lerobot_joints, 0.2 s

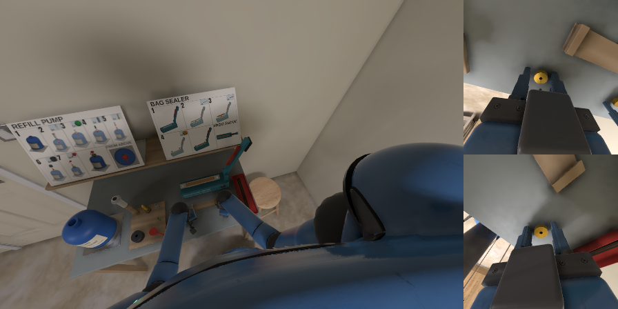R joints -21 -2 78 0 -76 -37, 382 -98 14, 0 0 -100, 85 -53 0, 42. L joints -18 0 76 0 -76 24, 398 113 14, 0 0 -100, 11 -99 0, 42. Torso joints 830. Base. Camera 100 -26 968, 56 -21 -80, -35 -94 0
{"right_j1.pos": -21.3, "right_j2.pos": -2.0, "right_j3.pos": 77.9, "right_j4.pos": 0.0, "right_j5.pos": -75.8, "right_j6.pos": -36.7, "right_grip.pos": 45, "left_j1.pos": -17.8, "left_j2.pos": -0.5, "left_j3.pos": 76.3, "left_j4.pos": 0.1, "left_j5.pos": -75.6, "left_j6.pos": 23.9, "left_grip.pos": 45, "t1.pos": 830.2, "forward.pos": 0.0, "left.pos": 0.0, "turn_left.pos": 0.0}

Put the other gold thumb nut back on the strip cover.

{"right_j1.pos": -21.3, "right_j2.pos": -1.8, "right_j3.pos": 77.6, "right_j4.pos": 0.1, "right_j5.pos": -75.7, "right_j6.pos": -36.7, "right_grip.pos": 17, "left_j1.pos": -17.7, "left_j2.pos": -0.3, "left_j3.pos": 76.0, "left_j4.pos": 0.1, "left_j5.pos": -75.6, "left_j6.pos": 23.9, "left_grip.pos": 17, "t1.pos": 830.2, "forward.pos": 0.1, "left.pos": -0.1, "turn_left.pos": 0.0}
